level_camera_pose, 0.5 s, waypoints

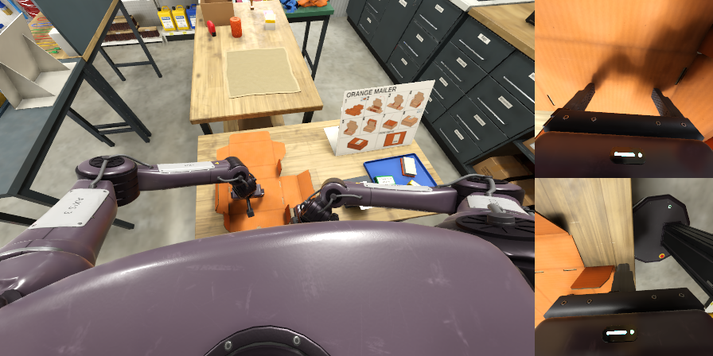R 113 707 144, -14 99 -1, 13 1 -99, 0. L -83 747 290, -3 98 21, -99 0 -13, 104. Base. Head -9 63. Camera 764, 0 89 45, 100 0 0
R528677286486599499513501401000 L479687323497598521401500487104 B500500500 E500500

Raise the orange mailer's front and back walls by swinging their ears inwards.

R523677287486599499513501401000 L479690322497598520401500487104
